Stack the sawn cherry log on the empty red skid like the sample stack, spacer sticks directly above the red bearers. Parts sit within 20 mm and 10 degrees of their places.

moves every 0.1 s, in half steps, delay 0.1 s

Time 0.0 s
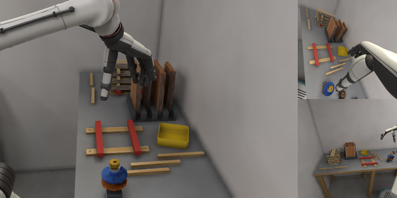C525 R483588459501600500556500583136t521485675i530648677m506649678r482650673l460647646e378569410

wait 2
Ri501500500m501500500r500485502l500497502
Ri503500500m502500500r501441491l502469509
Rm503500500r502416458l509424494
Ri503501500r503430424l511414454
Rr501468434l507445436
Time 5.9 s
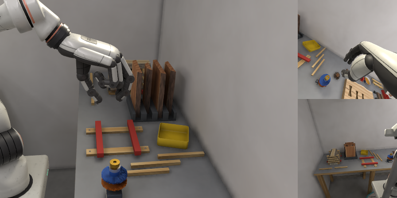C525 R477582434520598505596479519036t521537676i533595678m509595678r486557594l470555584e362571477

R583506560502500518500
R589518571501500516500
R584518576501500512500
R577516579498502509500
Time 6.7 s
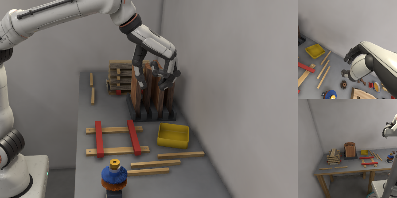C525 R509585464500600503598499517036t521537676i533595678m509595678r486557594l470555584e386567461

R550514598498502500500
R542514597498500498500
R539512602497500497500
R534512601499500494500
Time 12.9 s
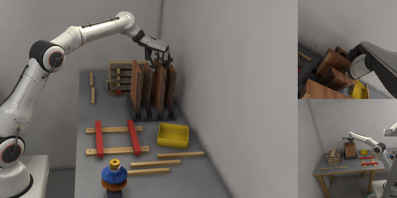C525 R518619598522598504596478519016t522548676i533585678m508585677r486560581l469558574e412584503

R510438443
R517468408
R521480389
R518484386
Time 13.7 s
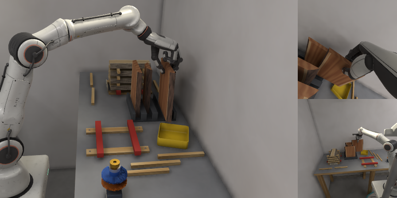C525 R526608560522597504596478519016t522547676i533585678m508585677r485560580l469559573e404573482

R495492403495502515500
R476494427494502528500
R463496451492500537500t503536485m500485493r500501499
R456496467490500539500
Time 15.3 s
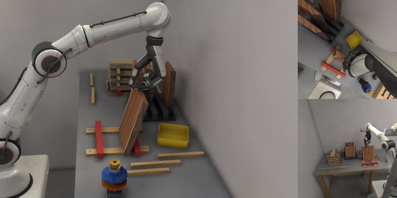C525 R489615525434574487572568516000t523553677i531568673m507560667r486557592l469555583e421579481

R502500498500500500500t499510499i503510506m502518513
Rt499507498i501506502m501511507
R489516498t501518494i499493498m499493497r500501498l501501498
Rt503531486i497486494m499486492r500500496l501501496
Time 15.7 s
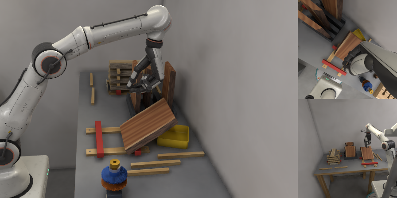C525 R489616524432573487571569516000t522558677i533575677m509573677r486557593l469555584e421580481

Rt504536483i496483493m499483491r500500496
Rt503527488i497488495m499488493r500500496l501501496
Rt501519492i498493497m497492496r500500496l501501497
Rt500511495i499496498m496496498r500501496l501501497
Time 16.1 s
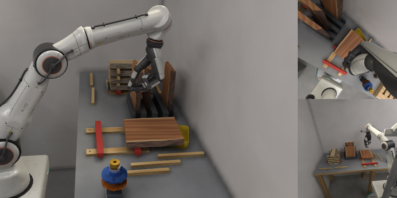C525 R489616525432572487570569515000t523562675i534574677m511571677r486557588l470557579e422580481

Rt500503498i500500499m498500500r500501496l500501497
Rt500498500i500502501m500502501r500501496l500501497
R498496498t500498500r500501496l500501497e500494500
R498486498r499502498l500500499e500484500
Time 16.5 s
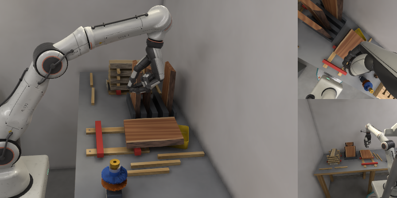C525 R489616525432572487570570515000t523560675i534576678m508572677r486558583l470558575e422580481

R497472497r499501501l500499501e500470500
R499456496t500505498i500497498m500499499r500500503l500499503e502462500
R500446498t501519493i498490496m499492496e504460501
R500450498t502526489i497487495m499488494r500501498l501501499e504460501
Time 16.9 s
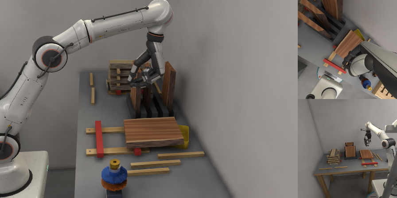C525 R489609525432572487570570515000t523561675i534575677m508572677r486559584l469557577e422574481

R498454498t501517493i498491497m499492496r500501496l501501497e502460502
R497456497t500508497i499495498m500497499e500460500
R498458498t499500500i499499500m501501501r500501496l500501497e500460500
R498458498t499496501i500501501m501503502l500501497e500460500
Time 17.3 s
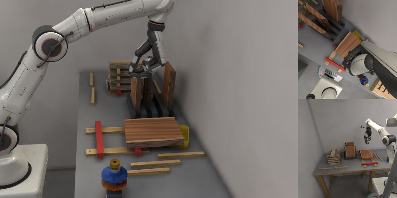C525 R489599525432572487570570515000t522563674i535575678m507571677r486560581l469558574e422566481

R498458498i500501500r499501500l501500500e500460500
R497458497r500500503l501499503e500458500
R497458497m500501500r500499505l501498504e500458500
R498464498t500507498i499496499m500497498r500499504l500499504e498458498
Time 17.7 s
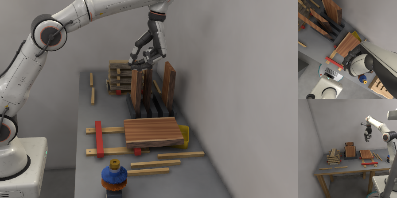C525 R488590525432572487570570515000t522560675i535576678m508573678r486560582l469558574e422557481

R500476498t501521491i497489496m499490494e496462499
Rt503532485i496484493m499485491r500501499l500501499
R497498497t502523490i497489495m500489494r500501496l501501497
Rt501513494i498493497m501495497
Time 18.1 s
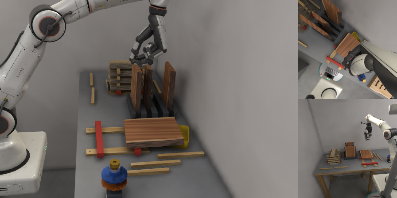C525 R489587525432572487570570515000t522566673i535574677m505568675r486560584l469558576e422549481

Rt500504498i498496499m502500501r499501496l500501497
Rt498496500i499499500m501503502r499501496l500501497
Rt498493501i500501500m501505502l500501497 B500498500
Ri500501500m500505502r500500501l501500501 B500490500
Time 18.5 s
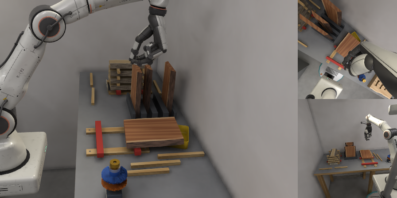C525 R489587525432572487570570515000t523563673i534576678m507570676r485561579l469559572e422550481

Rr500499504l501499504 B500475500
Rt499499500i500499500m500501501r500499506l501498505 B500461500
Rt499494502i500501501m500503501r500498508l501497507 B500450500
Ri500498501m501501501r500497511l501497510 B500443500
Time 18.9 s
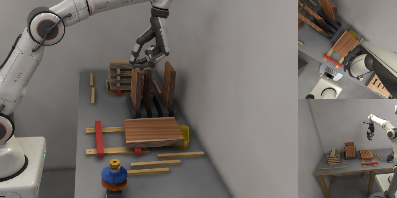C525 R491587513432572486570570515000t521559674i535576678m507574678r486559583l469558576e424550472

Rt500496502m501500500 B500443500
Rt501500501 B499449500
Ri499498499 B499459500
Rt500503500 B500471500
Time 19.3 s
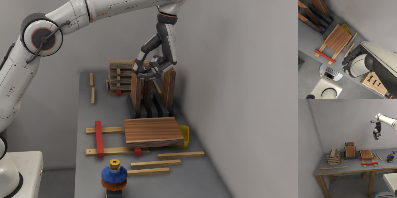C525 R496587489432572487570570515000t521554676i535575679m508575679r486557593l470555585e428550448

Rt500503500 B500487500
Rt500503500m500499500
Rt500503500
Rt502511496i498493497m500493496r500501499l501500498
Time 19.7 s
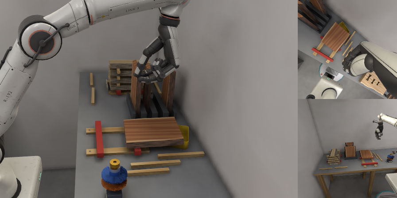C525 R497587485432572487570570515000t521557676i534574678m508574678r486557593l470555585e430550441

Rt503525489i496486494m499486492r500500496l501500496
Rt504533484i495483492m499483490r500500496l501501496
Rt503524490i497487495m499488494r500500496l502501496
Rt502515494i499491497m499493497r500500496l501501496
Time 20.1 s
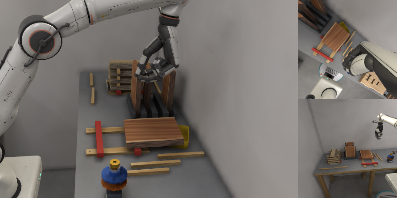C525 R497587485432572487570570515000t521562675i532572677m509571676r486557590l470556581e430550441

Rt501508496i500495498m499497498r500501496
Rt500500499i500499500m500501500r500501496l500500497
Rt500497500i500502500m500502501l500500498
R498502498500496500500t500492501i501507501m500508502r500500499
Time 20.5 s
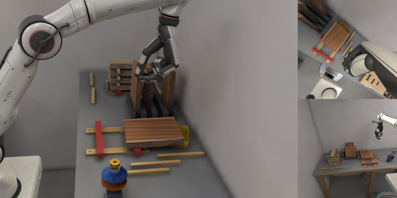C525 R497587485432572487570570515000t521560674i534572678m508572677r486557585l470557577e430550441

R496506499500490500500t500481502i502518502m501517502r500499503l501499502
R494512499500480500500t500472501i501526501m501521500r499500509l501499505
R492516500500474498500t500476501i500519500m501525500r499500508l500499504
R490520500500468498500t500486500i498516499l500499503
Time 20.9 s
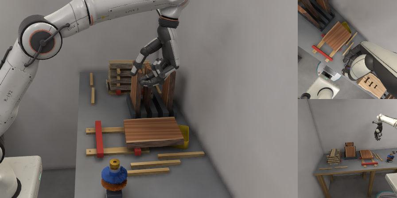C525 R496589484433572479568570523034t521537676i536593679m508591678r486557590l470556580e430550441

R488522501500464498500r500500502l500500503
R490524500500464498500t500499500i499505500
R489524498500464498500i500501500l501500502
R490524500500464498500t500501501i500499500m500499500l501500502
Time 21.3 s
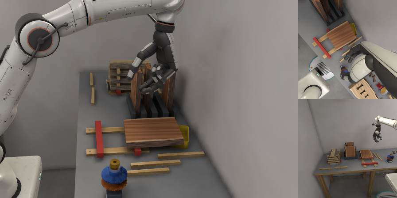C525 R495595484442572462560569539055t521528676i534604678m509604678r486557594l469555583e428549443

R490522502500464498500t500501500
R492524502500464500500
R492524502500464500500
R493524504500464500500
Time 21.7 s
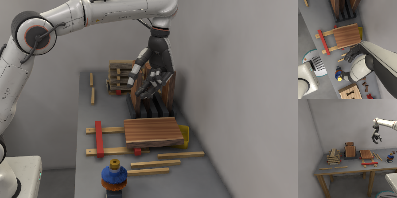C525 R494600484455572446547570554053t521529676i534604678m509604678r486557594l470555585e425548444

R493522504500464498500
R495524503500464498500
R493524504502464500500
R493524506502462500500
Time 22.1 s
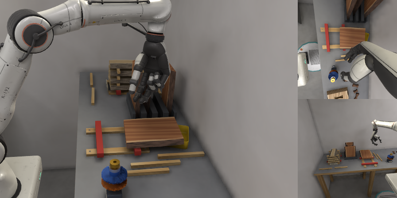C525 R494606485472571435531570564053t521529676i534604678m509603678r486557594l470555585e423547445

R495524505500462500500
R493524508500464500500
R493524508502464500500
R493524508502464500500
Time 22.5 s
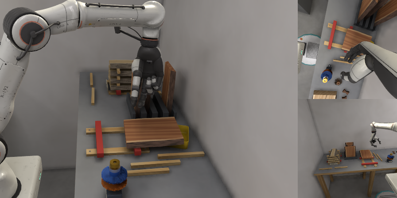C525 R494612486491571430511571570053t521529676i534604678m509603678r486557594l470555585e420546445

R494524510500464500500
R494526510500464500500
R494526510500462500500
R494524510502462500500
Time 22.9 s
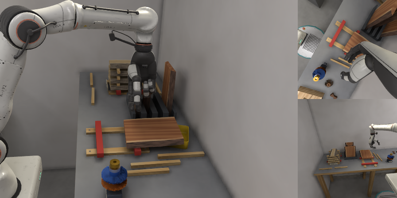C525 R494618489511570430491571570053t521529676i534604678m509603678r486557594l470555585e417545445

R492524512502464500500
R491524514500464500500
R491526516500464502500
R491526516500464502500
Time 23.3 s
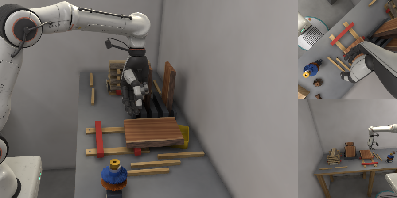C525 R494623493530570435472571564053t521529676i534604678m509603678r486557594l470555585e415544445

R491524514500464500500
R491524514502462500500
R489524515502462500500
R487526517500462500500
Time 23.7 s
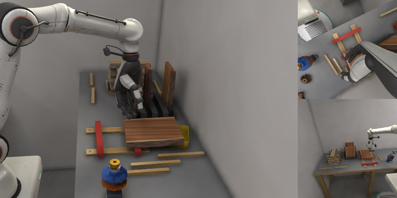C525 R494629497547570446455571554053t521529676i534604678m509603678r486557594l470555585e412544445

R486526519500464500500
R484526522502464502500
R486524519502464500500
R485524518500464500500
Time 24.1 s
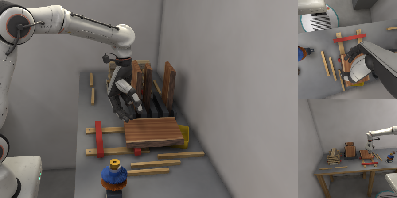C525 R492635503560570461442572539053t521529676i534604678m509603678r486557594l470555585e410543445

R484526520500462500500
R482526520500464500500
R480528521500464500500
R478528521502462500500
